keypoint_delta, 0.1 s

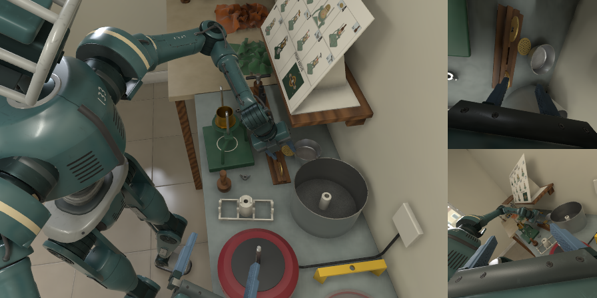R -34 561 206, 25 16 96, 86 43 -29, 110. L 141 862 653, 46 89 8, 88 -46 7, 55. Base. Camera 965, -5 79 61, 100 6 0

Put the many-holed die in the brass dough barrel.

L500505519507493462514496511 B500500500
